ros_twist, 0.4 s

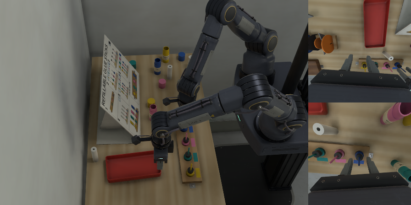R 411 41 73, 0 0 -100, 16 -99 0, 42. L 542 299 182, 0 0 -100, -8 -100 0, 42. Base. Camera 636 1059 1430, -6 -64 -77, -100 7 1

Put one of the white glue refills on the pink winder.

right_twist: {linear: {x: 0.015, y: -0.140, z: 0.136}, angular: {x: -0.01, y: 0.00, z: -0.12}}
right_gripper: {position: 0.042}
left_twist: {linear: {x: 0.000, y: 0.000, z: 0.000}, angular: {x: 0.00, y: 0.00, z: 0.00}}
left_gripper: {position: 0.042}
cmd_vel: {linear: {x: 0.000, y: 0.000}, angular: {z: 0.000}}
